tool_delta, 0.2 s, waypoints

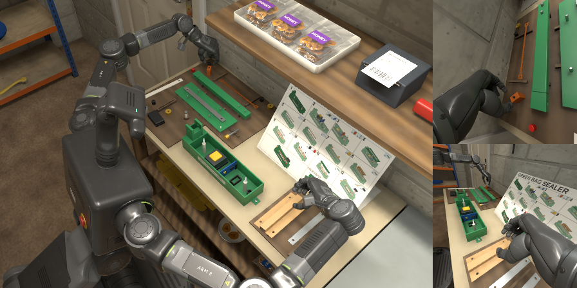R 237 1049 655, -46 86 23, 17 -17 97, 35, tips 15 22 124, 21 72 125, 4 72 125, -12 73 122, -28 74 109. L -31 1132 1384, 3 98 17, -98 0 19, 15, tips 15 -25 124, 15 -68 125, 6 -44 74, -10 -40 66, -22 -39 60. Base. Camera 2000, 0 77 63, 100 0 0

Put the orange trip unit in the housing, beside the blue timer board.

R500500500500500500501t500500500i500500500m500500500r500500500 L503500509500500500501t500500500i500500500m500500499r500500500l500500500 B500500500
